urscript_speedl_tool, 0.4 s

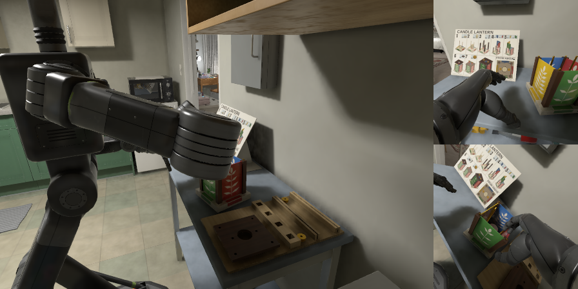R -35 339 761, -1 99 13, 64 -9 76, 56, tips 15 11 125, 24 83 126, 6 83 125, -10 40 66, -21 39 60. L -173 429 965, 64 71 -28, -63 29 -72, 96, tips 15 12 123, 21 -106 124, 4 -106 125, -13 -107 122, -28 -104 102. Base. Camera 540, -1 35 94, 100 2 0

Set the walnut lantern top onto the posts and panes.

speedl(in_tool([-0.137, -0.065, -0.019, 0.15, -0.04, -0.99]), a=5) # right
rq_move(77) # right
set_thumb([0.000, 0.000, 0.000]) # right
set_index([0.000, 0.000, 0.000]) # right
set_middle([0.000, 0.000, 0.000]) # right
set_ring([0.000, 0.000, 0.000]) # right
set_little([0.000, 0.000, 0.000]) # right
speedl(in_tool([0.003, 0.002, 0.000, 0.00, 0.00, 0.00]), a=5) # left
rq_move(0) # left
set_thumb([0.000, 0.000, 0.000]) # left
set_index([0.000, 0.000, 0.000]) # left
set_middle([0.000, 0.000, 0.000]) # left
set_ring([0.000, 0.000, 0.000]) # left
set_little([0.000, 0.000, 0.000]) # left
set_base([0.000, 0.000, 0.000])
